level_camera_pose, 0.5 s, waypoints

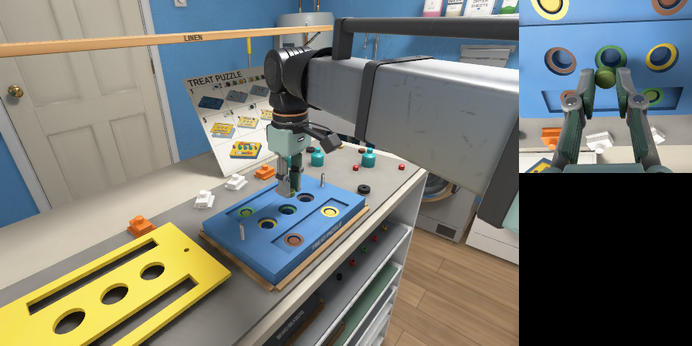R 49 294 500, 0 100 0, -71 0 -70, 21. Camera 387, -2 46 89, 100 4 0
R512574375500600500429500430021

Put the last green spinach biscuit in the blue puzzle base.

R511578374500600500429500429020
